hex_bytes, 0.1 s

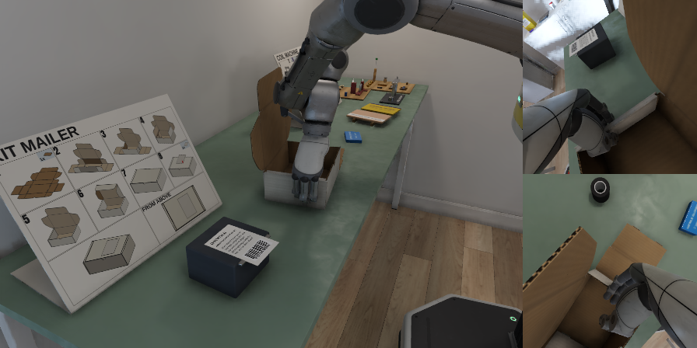R 135 401 1027, -34 54 -77, 18 84 51, 27, tips 15 29 134, 25 72 136, 6 72 136, -11 72 131. L 105 460 825, 10 94 32, 30 -34 89, 5, tips 17 -41 133, 25 -62 134, 6 -64 134, -12 -63 130. Base. Camera 1282, 0 45 89, 100 0 0

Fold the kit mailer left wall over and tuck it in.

800800800800800800AA48008008008008008008008008008008008007FD8008158788047FFFFF7FF7EA7E87F58137F9800800800800800800800800800
